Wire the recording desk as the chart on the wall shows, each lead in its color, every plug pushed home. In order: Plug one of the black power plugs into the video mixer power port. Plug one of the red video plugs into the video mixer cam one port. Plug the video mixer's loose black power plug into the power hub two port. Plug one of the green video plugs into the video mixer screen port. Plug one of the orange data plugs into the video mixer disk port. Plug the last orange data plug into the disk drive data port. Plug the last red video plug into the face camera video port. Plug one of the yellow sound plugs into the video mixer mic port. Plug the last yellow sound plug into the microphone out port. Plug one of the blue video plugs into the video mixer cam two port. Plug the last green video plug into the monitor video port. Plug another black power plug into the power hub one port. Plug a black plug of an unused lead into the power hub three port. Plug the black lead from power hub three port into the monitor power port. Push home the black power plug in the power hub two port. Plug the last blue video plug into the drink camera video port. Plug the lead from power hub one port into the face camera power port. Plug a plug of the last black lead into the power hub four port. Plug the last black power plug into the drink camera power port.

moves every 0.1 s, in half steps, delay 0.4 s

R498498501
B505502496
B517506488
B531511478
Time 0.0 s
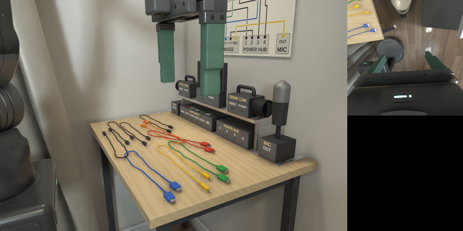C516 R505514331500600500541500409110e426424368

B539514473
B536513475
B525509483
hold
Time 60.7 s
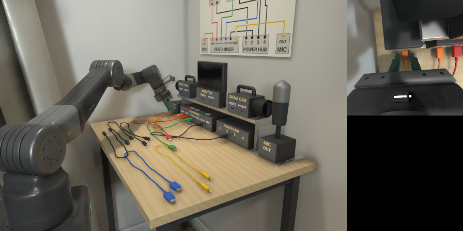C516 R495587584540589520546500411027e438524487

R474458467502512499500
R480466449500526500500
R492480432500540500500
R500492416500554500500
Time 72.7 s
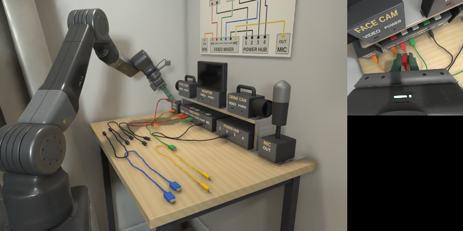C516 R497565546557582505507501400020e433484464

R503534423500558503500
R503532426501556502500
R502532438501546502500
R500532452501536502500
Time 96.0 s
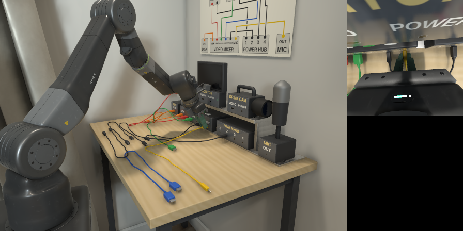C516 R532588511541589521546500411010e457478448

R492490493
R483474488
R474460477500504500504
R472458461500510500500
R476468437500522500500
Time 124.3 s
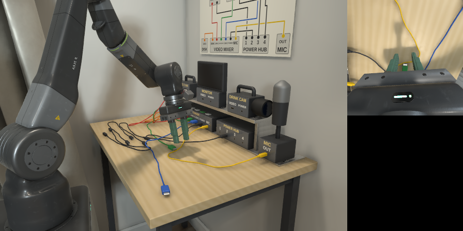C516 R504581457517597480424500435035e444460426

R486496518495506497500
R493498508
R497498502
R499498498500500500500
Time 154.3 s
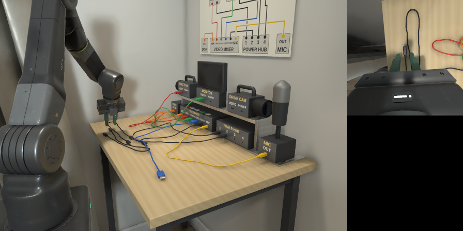C516 R426586522479589540589500546025e420462439

R500500500
R499500498500500500475
hold
hold
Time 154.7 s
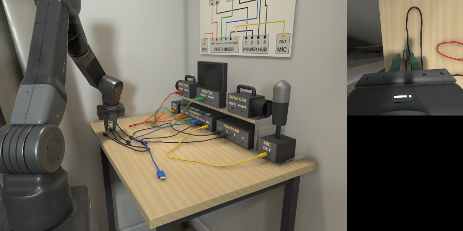C516 R425591524479589540589500546025e419466445

R502498499
hold
hold
hold
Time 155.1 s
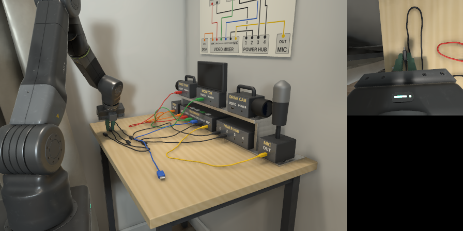C516 R425592524479589540589500546011e419466445

R500478497
R505456496
R517442489500506500500
R532440482500512500500
R556444471500522500500
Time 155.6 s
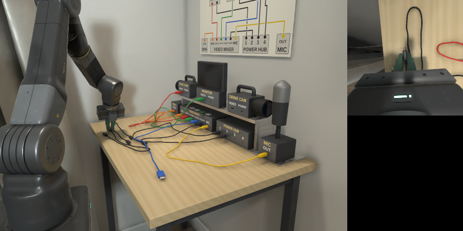C516 R425591524479589540589500546011e419466445

R577452462500530500500
R588456456500532500500
R589458455500534500500
R591464454500536500500
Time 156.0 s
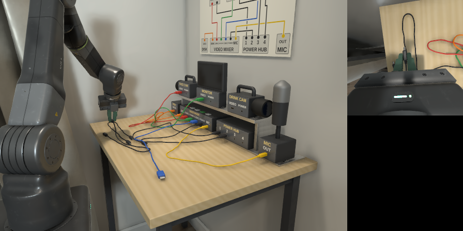C516 R430579522482589542592500540011e420461436

R592472452499536498500
R595482453499536498500
R597490451500538500500
R597496451500538500500
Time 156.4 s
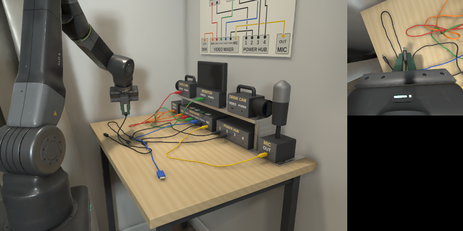C516 R449570513492589545599500516011e424456425

R597500451499538498500
R597500451499538498500
R597500451500538497500
R597500451500538497500
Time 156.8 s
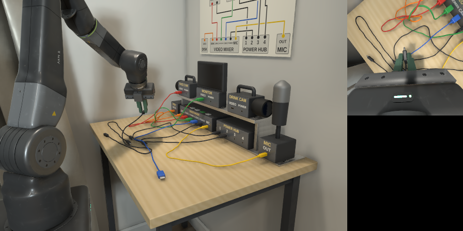C516 R470566503505589545599501488011e427454418

R597500451500538500500
R598502453500538500500
R598508453499536498500
R595518453499536498500
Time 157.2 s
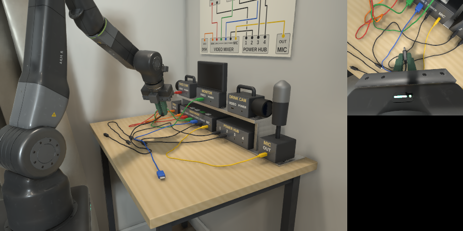C516 R491566492518589542592500461011e432454416

R594528454499536498500
R591538454499536498500
R588544456502534499500
R585546459502532499500
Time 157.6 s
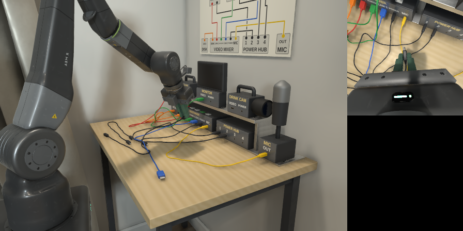C516 R512568482528589535578500437011e439456417

R581544461499530498500
R568540477499522498500
R553536493502514499500
R535526503
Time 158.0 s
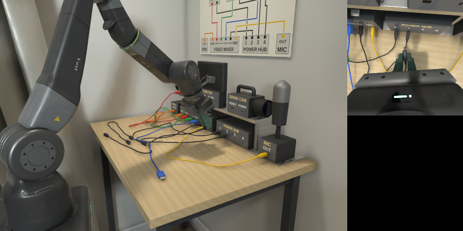C516 R532576473536589527559501419011e451461421

R519518505499502498500
R508508504
R502502503
hold
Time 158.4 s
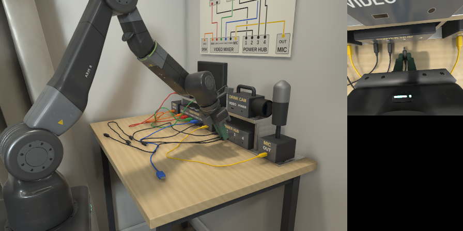C516 R546585469540589521546501411011e463468426

hold
hold
hold
hold
R503498500
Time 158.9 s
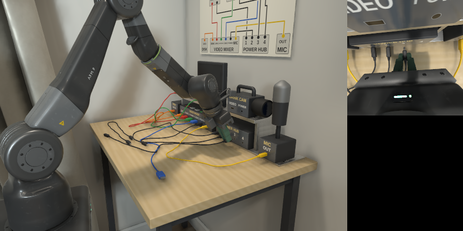C516 R548587470541589520545500411011e465470428

R507498502
R511500504
R514500504
R516500508
R523500510502500499500
R524502511503500495500
R527504512
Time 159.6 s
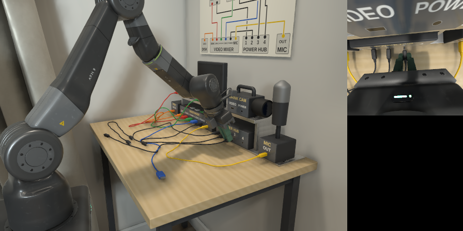C516 R550587471540589520546500411011e466471429

R522504508503500495500
R519504508
R511502504502500496500
R502498499502500499500
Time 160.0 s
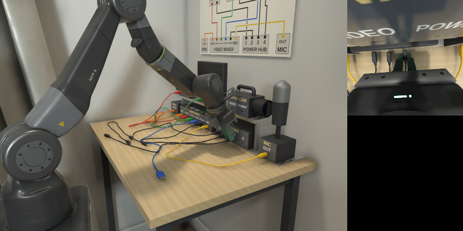C516 R552587472540589520546500411011e468473429

R499498498
hold
R500498497499500498500
hold
